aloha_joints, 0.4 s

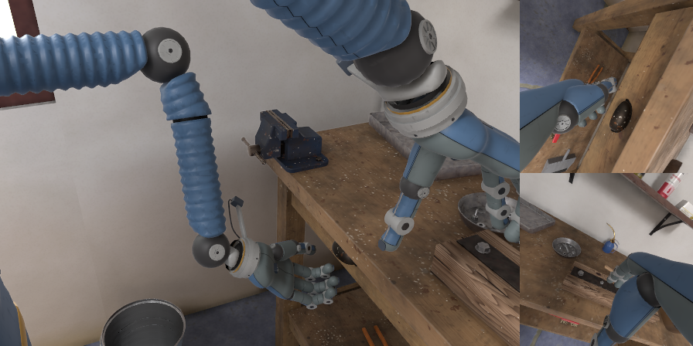R joints 139 -6 17 81 -39 -26 45, 834 -74 385, 0 0 -100, 100 0 0, 154, tips 26 -17 196, 37 167 199, 7 168 200, -22 168 194. L joints 92 17 23 96 -2 61 127, 815 255 50, 96 -26 9, -18 -34 92, 0, tips 106 -152 127, 41 -130 168, 9 -136 177, -24 -126 169. Torso joints 274. Camera 447 -559 798, 19 85 -50, 98 -22 -1
[1.614, 0.299, 0.398, 1.669, -0.037, 1.059, 2.225, 0.00, 0.106, -0.152, 0.127, 0.041, -0.130, 0.168, 0.009, -0.136, 0.177, -0.024, -0.126, 0.169, 2.425, -0.106, 0.303, 1.421, -0.678, -0.449, 0.793, 1.00, 0.026, -0.017, 0.196, 0.037, 0.167, 0.199, 0.007, 0.168, 0.200, -0.022, 0.168, 0.194, 0.274]

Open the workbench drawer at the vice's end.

[1.626, 0.290, 0.393, 1.597, -0.028, 0.978, 2.230, 0.00, 0.106, -0.152, 0.127, 0.041, -0.129, 0.168, 0.009, -0.136, 0.177, -0.024, -0.126, 0.168, 2.427, -0.105, 0.303, 1.421, -0.678, -0.450, 0.793, 1.00, 0.026, -0.017, 0.196, 0.037, 0.167, 0.199, 0.007, 0.168, 0.200, -0.022, 0.168, 0.194, 0.273]
